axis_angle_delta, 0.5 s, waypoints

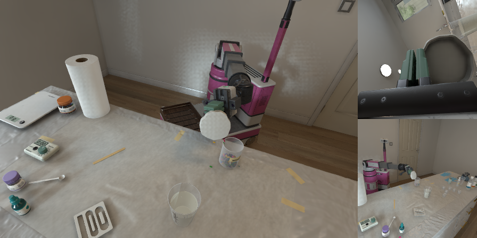R 569 833 171, 92 39 7, -7 34 -94, 3. Camera 842 1231 521, -30 -71 -64, -93 36 3

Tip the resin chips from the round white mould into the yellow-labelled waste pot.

position: 7.7 -2.8 1.0; rotation: -0.87 0.31 0.38 21.6; gripper: 0.4
